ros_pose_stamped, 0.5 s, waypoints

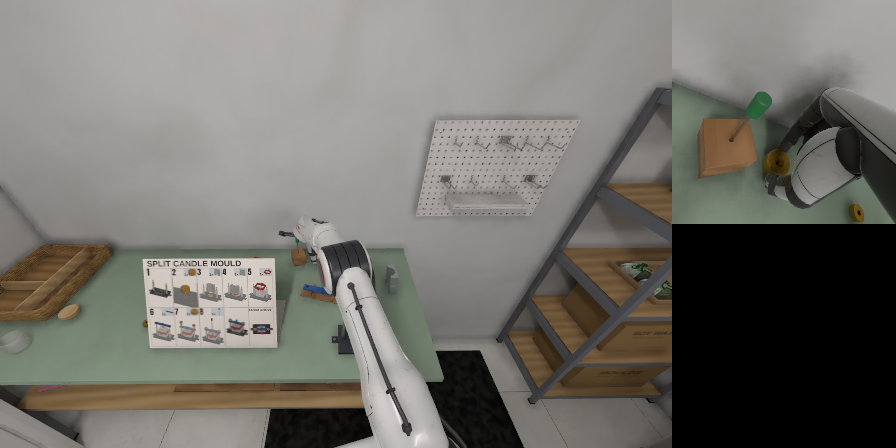R 892 12 27, 0 -1 -100, 87 -49 1, 20, tips 22 36 177, 22 93 178, 9 62 103, -14 57 91, -31 56 82. Base. Head -13 37. Camera 9 137 856, 79 -19 -59, -23 -97 0
pose: {position: {x: 0.8920, y: 0.0120, z: 0.0266}, orientation: {x: 0.863, y: 0.505, z: 0.000, w: 0.004}}
gripper: {position: 0.0199}
thumb: {thumb_x: 0.0215, thumb_y: 0.0359, thumb_z: 0.1765}
index: {index_x: 0.0220, index_y: 0.0926, index_z: 0.1779}
middle: {middle_x: 0.0089, middle_y: 0.0617, middle_z: 0.1031}
ring: {ring_x: -0.0137, ring_y: 0.0570, ring_z: 0.0913}
little: {little_x: -0.0305, little_y: 0.0556, little_z: 0.0824}
base: {forward: 0.0000, left: 0.0000, turn_left: 0.000}
head: {pan: -0.234, tilt: 0.641}

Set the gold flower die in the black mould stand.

pose: {position: {x: 0.8768, y: 0.0094, z: 0.0800}, orientation: {x: 0.861, y: 0.509, z: -0.004, w: 0.001}}
gripper: {position: 0.0049}
thumb: {thumb_x: 0.0232, thumb_y: 0.0556, thumb_z: 0.1716}
index: {index_x: 0.0240, index_y: 0.0751, index_z: 0.1729}
middle: {middle_x: 0.0090, middle_y: 0.0616, middle_z: 0.0944}
ring: {ring_x: -0.0136, ring_y: 0.0579, ring_z: 0.0837}
little: {little_x: -0.0294, little_y: 0.0575, little_z: 0.0759}
base: {forward: -0.0006, left: 0.0001, turn_left: 0.000}
